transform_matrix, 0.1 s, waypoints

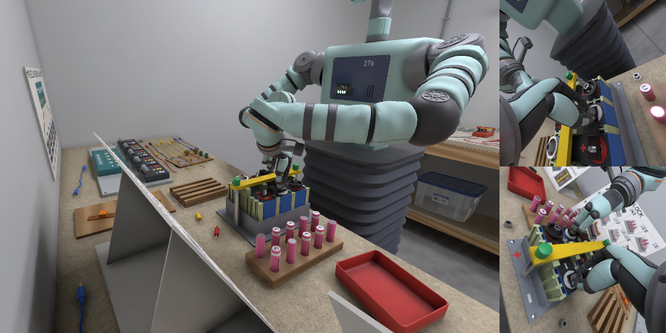R 364 -52 123, 0 0 -100, 87 49 0, 3, tips 13 28 104, 13 50 105, 5 37 62. L 415 53 122, 0 0 -100, 88 47 0, 5, tips 13 -25 104, 13 -50 105, 5 -37 62. Base. Camera 822 482 378, -54 -77 -34, -82 57 2
right matrix: -0.486 0.874 0.000 0.364 0.874 0.486 0.002 -0.052 0.002 0.001 -1.000 0.123; gripper: 0.003; thumb: 0.013 0.028 0.104; index: 0.013 0.050 0.105; middle: 0.005 0.037 0.062
left matrix: -0.468 0.884 -0.004 0.415 0.884 0.468 -0.004 0.053 -0.001 -0.005 -1.000 0.122; gripper: 0.005; thumb: 0.013 -0.025 0.104; index: 0.013 -0.050 0.105; middle: 0.005 -0.037 0.062
base: 0.000 0.000 0.000

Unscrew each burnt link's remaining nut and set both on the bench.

right matrix: -0.492 0.870 -0.002 0.363 0.870 0.492 -0.001 -0.052 0.000 -0.002 -1.000 0.122; gripper: 0.000; thumb: 0.014 0.043 0.098; index: 0.016 0.034 0.098; middle: 0.005 0.037 0.060
left matrix: -0.471 0.882 -0.003 0.416 0.882 0.471 0.000 0.053 0.001 -0.002 -1.000 0.122; gripper: 0.000; thumb: 0.014 -0.038 0.101; index: 0.015 -0.041 0.101; middle: 0.005 -0.037 0.060
